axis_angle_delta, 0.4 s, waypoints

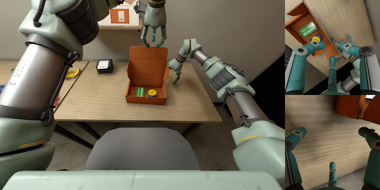R 663 -183 53, 2 34 -94, 52 80 30, 125, tips 0 -71 147, 61 35 147, -61 35 147. L 605 -54 319, 26 -2 -97, 96 -8 26, 37, tips 0 26 147, 23 -13 146, -23 -13 146. Base. Head 0 50. Camera 104 -2 516, 64 0 -77, 0 -100 0

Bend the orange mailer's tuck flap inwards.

right position: 0.1 1.6 -0.4; rotation: -0.04 -0.97 -0.24 0.3; gripper: 12.6; thumb: 0.0 0.0 0.0; index: -0.1 -0.1 0.0; middle: 0.0 0.0 0.0
left position: 0.0 0.0 0.0; rotation: -0.20 0.95 0.23 0.2; gripper: 3.8; thumb: 0.0 0.1 0.0; index: 0.0 0.0 0.0; middle: 0.0 0.0 0.0
base: 0.0 0.0 0.0
head: -0.2 0.0
